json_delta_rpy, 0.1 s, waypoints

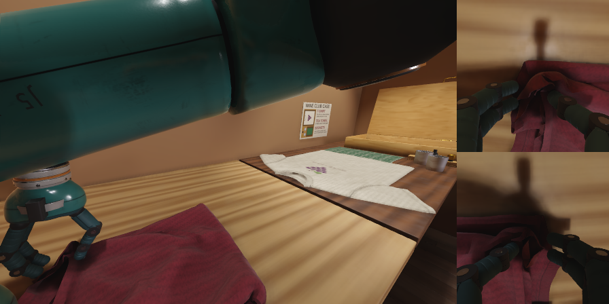R 258 213 33, -4 7 -100, -50 86 8, 34, tips 0 -26 146, 12 25 147, -12 25 147. L 424 307 34, -4 7 -100, 49 -87 -8, 35, tips 0 27 145, 12 -25 146, -12 -26 146. Base. Head 0 14. Camera 202 0 287, 97 0 -24, 0 -100 0

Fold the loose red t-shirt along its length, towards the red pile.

{"right": {"position": {"x": -5.4, "y": 8.8, "z": -0.1}, "grip": 0.26, "thumb": {"thumb_x": 0.0, "thumb_y": -0.2, "thumb_z": 0.1}, "index": {"index_x": 0.0, "index_y": -0.7, "index_z": -0.5}, "middle": {"middle_x": 0.0, "middle_y": -0.5, "middle_z": 0.2}}, "left": {"position": {"x": -4.3, "y": 8.5, "z": -0.7}, "rotation": {"roll": -0.5, "pitch": 0.0, "yaw": 0.0}, "thumb": {"thumb_x": 0.0, "thumb_y": 0.1, "thumb_z": 0.1}, "index": {"index_x": 0.0, "index_y": -0.8, "index_z": -0.2}, "middle": {"middle_x": 0.0, "middle_y": -0.2, "middle_z": 0.1}}, "base": {"forward": 0.1, "left": 0.0, "turn_left": 0.0}, "head": {"pan": 0.0, "tilt": -0.2}}
